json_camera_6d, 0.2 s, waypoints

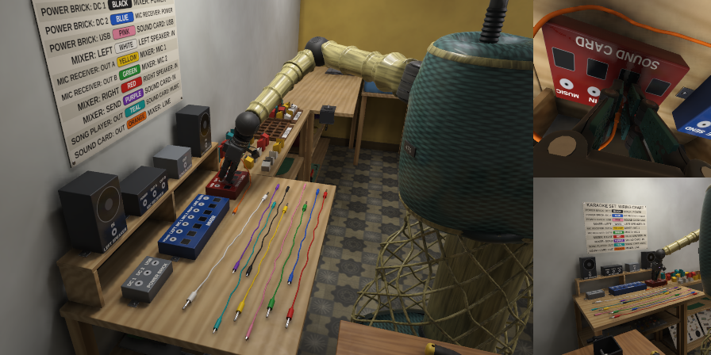R -153 -11 1508, -37 77 52, -26 45 -86, 10. Base. Camera 762, 2 -89 -46
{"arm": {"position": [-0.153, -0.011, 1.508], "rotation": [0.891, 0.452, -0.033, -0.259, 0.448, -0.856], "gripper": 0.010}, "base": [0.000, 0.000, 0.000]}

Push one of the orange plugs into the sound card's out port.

{"arm": {"position": [-0.153, -0.011, 1.508], "rotation": [0.891, 0.452, -0.034, -0.259, 0.447, -0.856], "gripper": 0.024}, "base": [0.000, 0.000, 0.000]}
